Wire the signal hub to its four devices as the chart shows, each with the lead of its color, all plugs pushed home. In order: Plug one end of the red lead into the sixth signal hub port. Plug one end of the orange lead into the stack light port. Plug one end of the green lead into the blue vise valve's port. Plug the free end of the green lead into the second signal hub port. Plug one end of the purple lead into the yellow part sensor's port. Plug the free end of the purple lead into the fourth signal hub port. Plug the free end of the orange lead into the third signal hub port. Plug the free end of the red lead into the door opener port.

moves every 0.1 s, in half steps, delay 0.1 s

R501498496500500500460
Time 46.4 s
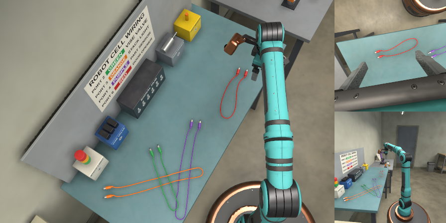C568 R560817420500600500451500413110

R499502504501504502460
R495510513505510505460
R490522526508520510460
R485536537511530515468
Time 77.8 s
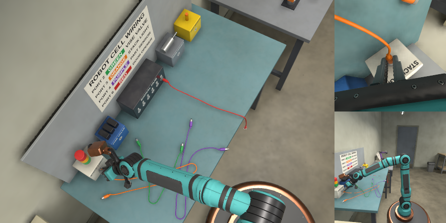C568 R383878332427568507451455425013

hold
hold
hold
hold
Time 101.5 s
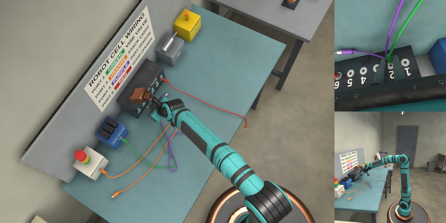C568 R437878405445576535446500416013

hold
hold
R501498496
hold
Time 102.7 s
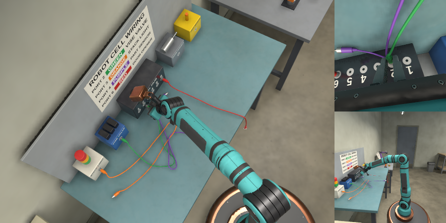C568 R436878407445576535446500416013

R483496510
R481498512
R481498512502500500500
R481498510
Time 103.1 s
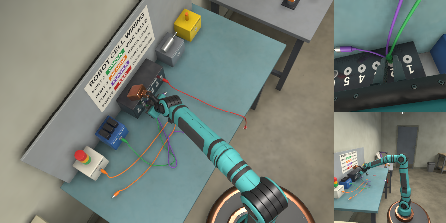C568 R435877409445576534446500416013

hold
R488496505
hold
hold
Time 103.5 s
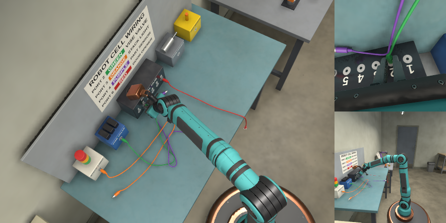C568 R434878409446577534446500416013

hold
hold
hold
hold
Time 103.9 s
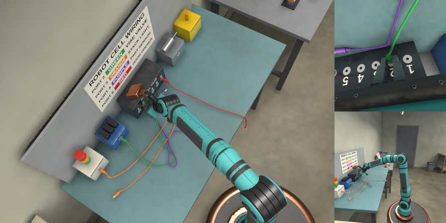C568 R434877409446577534446500416013

R496496501
R503496497
hold
R503496497
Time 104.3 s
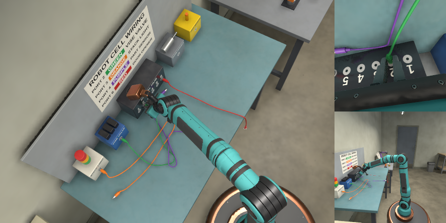C568 R434878409446577535446500416013

hold
hold
hold
R503496497
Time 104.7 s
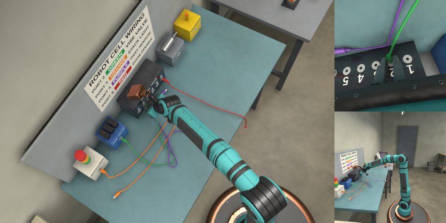C568 R434878409445576535446500416013

R505494495
hold
hold
R505494495500500500519
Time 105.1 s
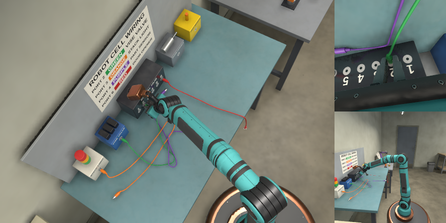C568 R434878409445576535446500416013

hold
hold
hold
R500498498
